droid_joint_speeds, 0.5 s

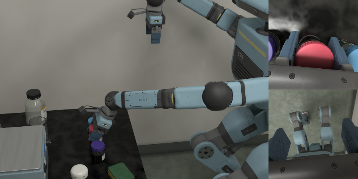R joints 117 28 -93 96 -65 97 -111, 551 -104 351, 0 0 -100, 0 -100 0, 94. L joints 99 20 -120 63 86 -48 51, 846 196 67, 50 1 -87, 1 -100 0, 51. Torso joints 182. Camera 920 1410 995, -16 -84 -51, -98 17 3

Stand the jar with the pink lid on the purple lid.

[0.00, 0.00, 0.00, 0.00, 0.00, 0.00, 0.00, 0.00, 0.19, 0.13, 0.05, 0.06, 0.15, -0.14, -0.18, 0.57, 0.000]
